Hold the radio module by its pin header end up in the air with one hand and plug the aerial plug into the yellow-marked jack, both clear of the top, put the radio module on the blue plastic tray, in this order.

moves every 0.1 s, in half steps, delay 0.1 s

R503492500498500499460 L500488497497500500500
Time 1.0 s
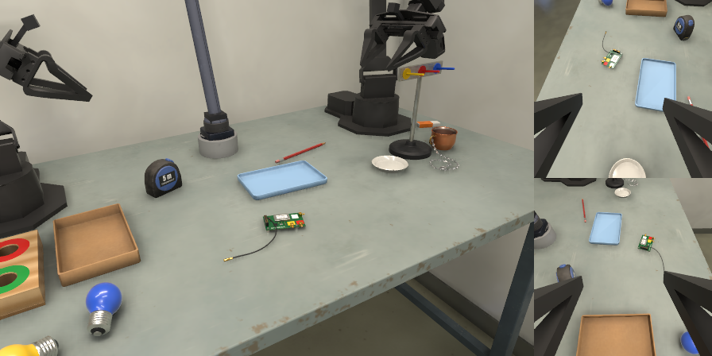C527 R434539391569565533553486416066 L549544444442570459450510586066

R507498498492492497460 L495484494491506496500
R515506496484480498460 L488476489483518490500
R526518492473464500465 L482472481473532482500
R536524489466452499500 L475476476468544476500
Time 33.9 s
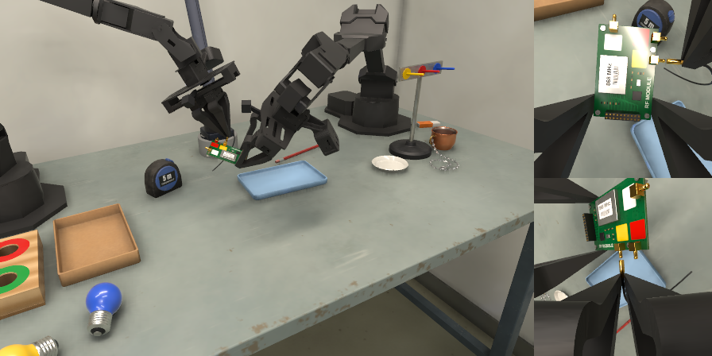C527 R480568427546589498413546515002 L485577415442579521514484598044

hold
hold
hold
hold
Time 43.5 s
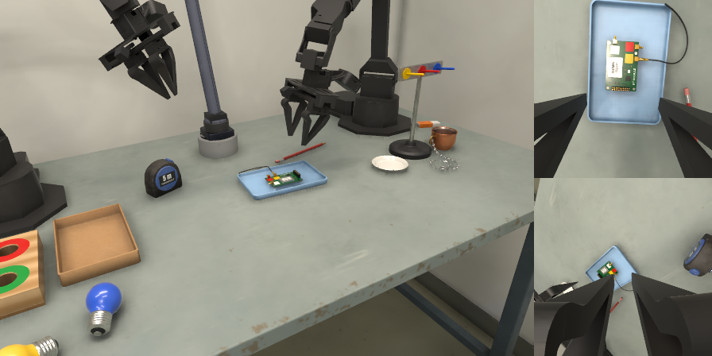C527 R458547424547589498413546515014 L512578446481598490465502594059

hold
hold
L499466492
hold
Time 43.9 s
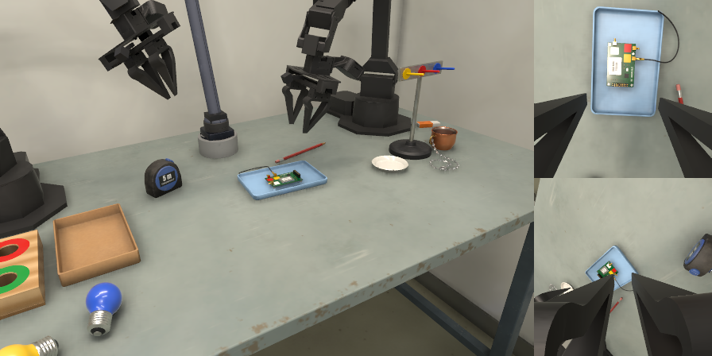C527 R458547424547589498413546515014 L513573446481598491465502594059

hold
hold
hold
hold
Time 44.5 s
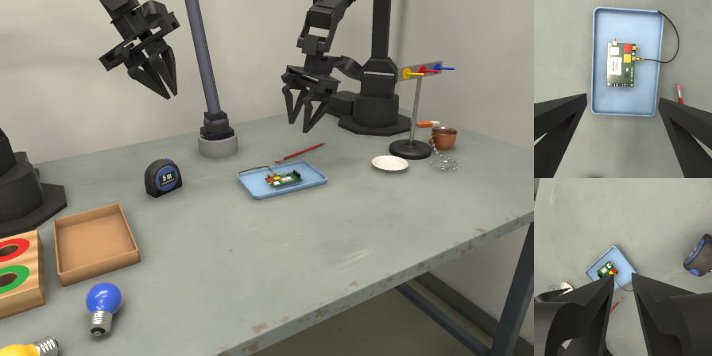C527 R458547424546589498413546515014 L513573446481598491465502594059

done
